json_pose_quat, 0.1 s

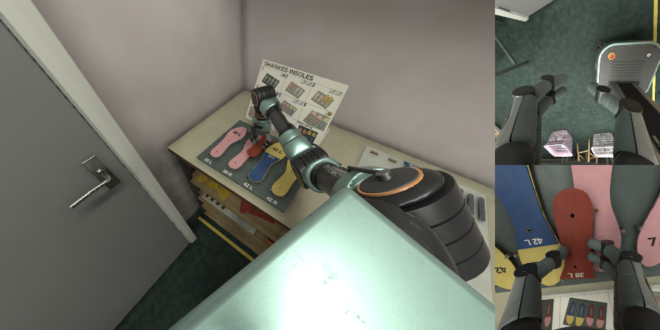R 571 -450 897, -1 0 -100, 98 21 -1, 29, tips 0 -23 146, 12 23 147, -12 23 147. L 209 290 773, -3 13 -99, -11 -99 -12, 30, tips 0 24 145, 12 -23 147, -12 -23 147. Base. Head -36 52. Camera 116 -46 1512, 49 -36 -79, -59 -81 0
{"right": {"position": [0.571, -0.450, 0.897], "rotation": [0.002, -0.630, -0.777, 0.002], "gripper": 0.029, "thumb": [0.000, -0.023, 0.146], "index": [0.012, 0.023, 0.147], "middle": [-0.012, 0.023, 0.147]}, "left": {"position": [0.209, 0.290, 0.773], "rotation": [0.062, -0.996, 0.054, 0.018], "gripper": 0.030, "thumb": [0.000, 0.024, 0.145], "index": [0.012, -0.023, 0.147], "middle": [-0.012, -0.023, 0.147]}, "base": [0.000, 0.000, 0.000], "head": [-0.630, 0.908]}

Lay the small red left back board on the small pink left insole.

{"right": {"position": [0.569, -0.450, 0.898], "rotation": [0.001, -0.630, -0.777, 0.002], "gripper": 0.014, "thumb": [0.000, -0.007, 0.140], "index": [0.012, 0.010, 0.143], "middle": [-0.012, 0.010, 0.143]}, "left": {"position": [0.208, 0.290, 0.774], "rotation": [0.062, -0.997, 0.053, 0.017], "index": [0.012, -0.023, 0.146], "middle": [-0.012, -0.023, 0.146]}, "base": [0.040, 0.028, 0.071]}
